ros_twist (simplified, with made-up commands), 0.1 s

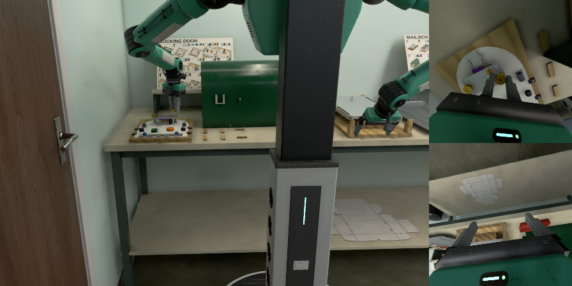R 200 -342 94, 59 0 -81, 0 100 0, 110. L 636 437 94, 0 0 -100, -61 -79 0, 25. Base. Camera -1178 272 532, 95 -1 -32, -2 -100 -1

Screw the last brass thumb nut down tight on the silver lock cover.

right_twist: {linear: {x: 0.000, y: 0.000, z: 0.000}, angular: {x: 0.00, y: 0.00, z: 0.00}}
right_gripper: {position: 0.110}
left_twist: {linear: {x: -0.003, y: 0.002, z: -0.030}, angular: {x: 0.00, y: 0.00, z: 0.00}}
left_gripper: {position: 0.014}
cmd_vel: {linear: {x: 0.000, y: 0.000}, angular: {z: 0.00}}
